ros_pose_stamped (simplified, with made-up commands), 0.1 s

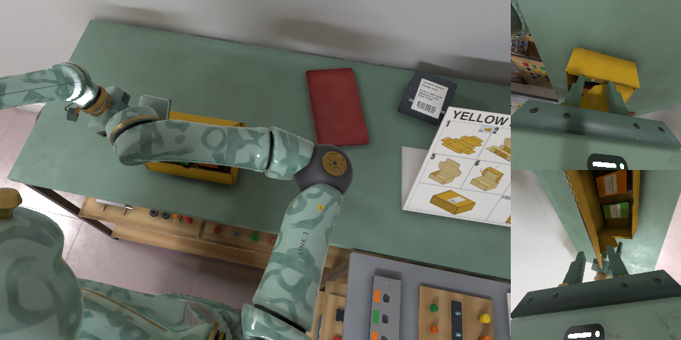R 476 32 276, 56 21 -80, -82 4 -57, 40. L 530 148 106, 1 -48 -88, 100 4 -1, 40. Base. Camera 141 -232 903, 40 8 -92, 20 -98 0
right_pose: {position: {x: 0.4764, y: 0.0315, z: 0.2756}, orientation: {x: -0.681, y: 0.659, z: -0.135, w: 0.288}}
right_gripper: {position: 0.0399}
left_pose: {position: {x: 0.5304, y: 0.1485, z: 0.1063}, orientation: {x: 0.672, y: 0.698, z: -0.175, w: 0.176}}
left_gripper: {position: 0.0399}
base: {forward: 0.0000, left: 0.0000, turn_left: 0.000}

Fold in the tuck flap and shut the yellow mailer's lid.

right_pose: {position: {x: 0.4758, y: 0.0371, z: 0.2763}, orientation: {x: -0.688, y: 0.649, z: -0.140, w: 0.291}}
right_gripper: {position: 0.0405}
left_pose: {position: {x: 0.5312, y: 0.1470, z: 0.1052}, orientation: {x: 0.682, y: 0.689, z: -0.175, w: 0.173}}
base: {forward: 0.0000, left: 0.0001, turn_left: 0.000}
